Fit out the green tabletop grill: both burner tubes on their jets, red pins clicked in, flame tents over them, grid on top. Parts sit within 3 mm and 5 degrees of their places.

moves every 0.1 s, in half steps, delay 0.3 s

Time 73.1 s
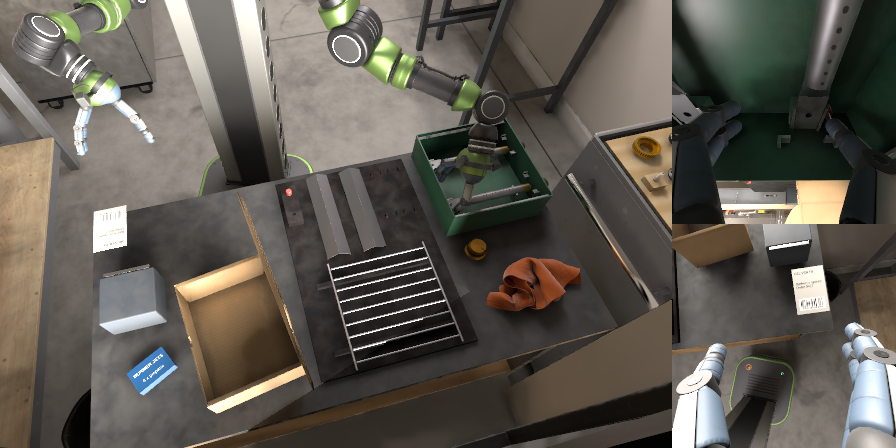C560 R376691415510587451402500479126t500425646i512574647m488574647e364666521 L571732408464593489519496402094t500556646i512445647m488445646e510660466

hold
hold
L508496501
L519492502
L532490501
L539492501
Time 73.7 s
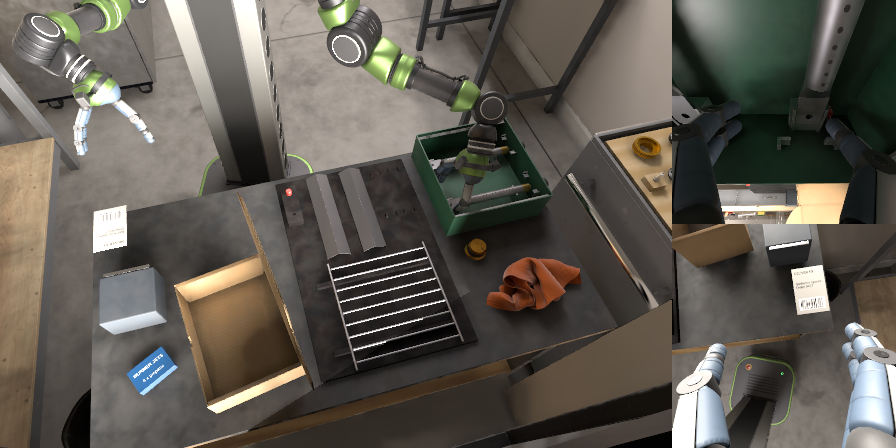C560 R376691415510587451402500479126t500425646i512574647m488574647e364666521 L570733408465593489519496402095t500557646i512445647m488445646e510660466

L529494504
hold
L503496503500500500500
hold
L497498501
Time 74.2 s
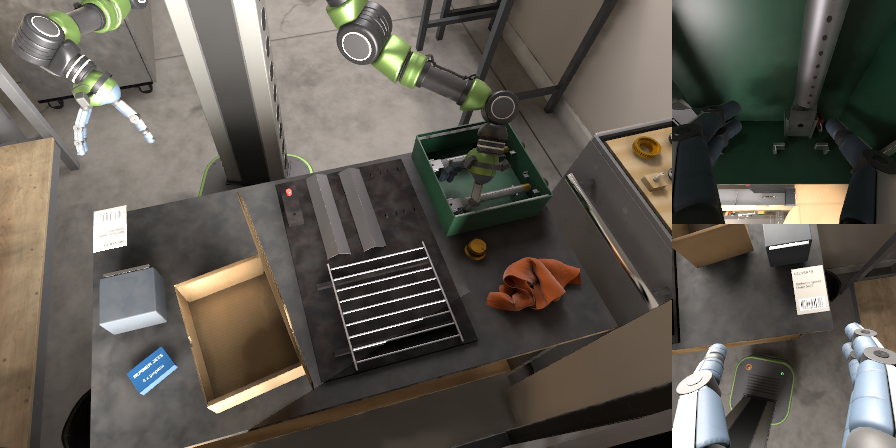C560 R376691415510587451402500479126t500425646i512574647m488574647e364666521 L576732408465593489519496402095t500557646i512445647m488445646e516657464

hold
R499502502
R499506502e500508500 Le500508500
R499514502e500516500 L499496502e495518502
R497524503e500526500 Le492532503
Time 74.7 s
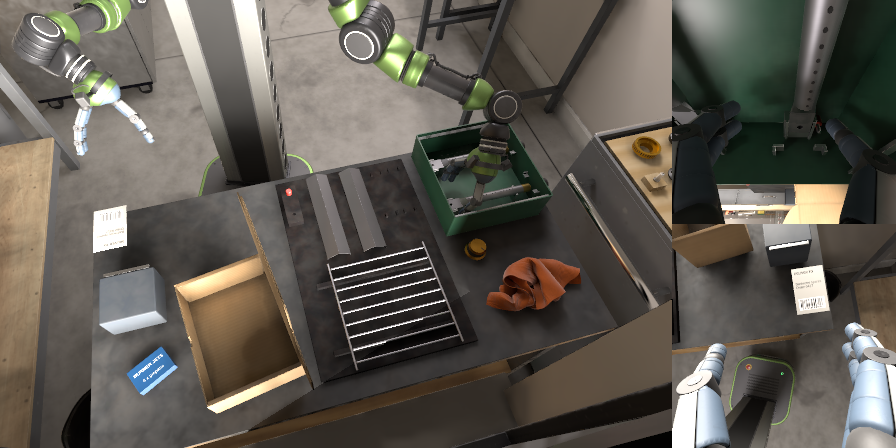C560 R376691415510587451402500479126t500425646i512574647m488574647e364666521 L577732408465593489519496402095t500557646i512445647m488445646e517656464

R497532503e500536500 Le491542505
R497540503e500542500 Le492548503
R499546502e500548500 Le492554503
R499550502e498552499 Le492556503
R499552502e498552499 Le494556504
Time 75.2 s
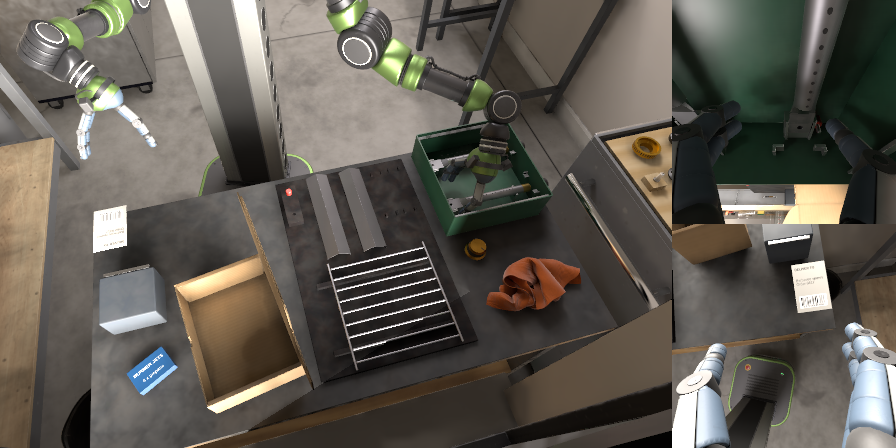C560 R376696415510587451402500479126t500425646i512574647m488574647e364669521 L577732408465593489519496402095t500557646i512445647m488445646e516660465

R497550501e500552500 Le495554502
R497546501e500548500 Le497550501
R497542501e500544500 Le500544500
R497534501e500536500 L497498501e500536500
R499526502e500528500 L497500501e500528500
